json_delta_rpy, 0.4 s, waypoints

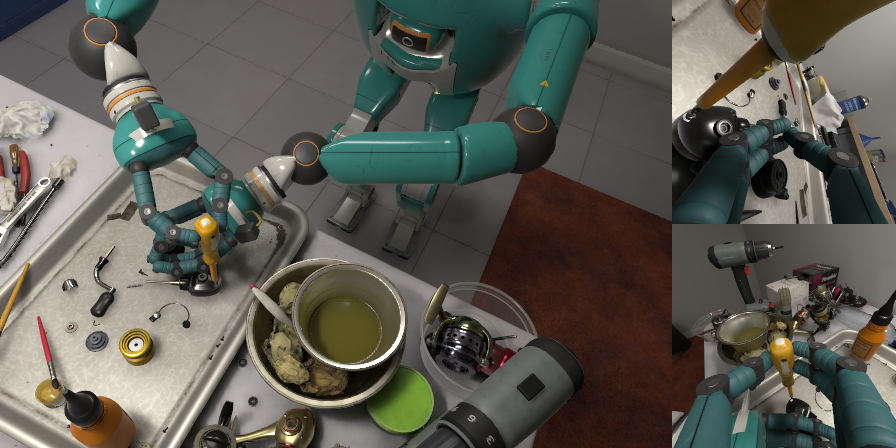R 785 -21 896, 40 81 -43, 88 -47 -7, 16, tips 0 -18 145, 12 15 145, -12 16 146. L 796 -94 782, 81 -46 -35, 1 -60 80, 0, tips 0 7 145, 12 -1 145, -12 -1 146. Camera 1026 223 1375, -55 -20 -81, -46 88 9

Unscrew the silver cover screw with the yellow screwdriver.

{"right": {"position": {"x": -0.5, "y": 0.2, "z": -4.1}, "rotation": {"roll": -0.4, "pitch": 0.4, "yaw": 5.5}, "grip": 0.01, "thumb": {"thumb_x": 0.0, "thumb_y": 22.8, "thumb_z": -10.9}, "index": {"index_x": 0.0, "index_y": -19.6, "index_z": -8.6}, "middle": {"middle_x": 0.0, "middle_y": -16.8, "middle_z": -6.8}}, "left": {"position": {"x": 0.9, "y": 0.1, "z": -4.9}, "rotation": {"roll": -0.5, "pitch": -0.1, "yaw": 0.0}, "thumb": {"thumb_x": 0.0, "thumb_y": -2.9, "thumb_z": -1.0}, "index": {"index_x": 0.0, "index_y": -1.6, "index_z": -0.1}, "middle": {"middle_x": 0.0, "middle_y": -0.2, "middle_z": 0.0}}}
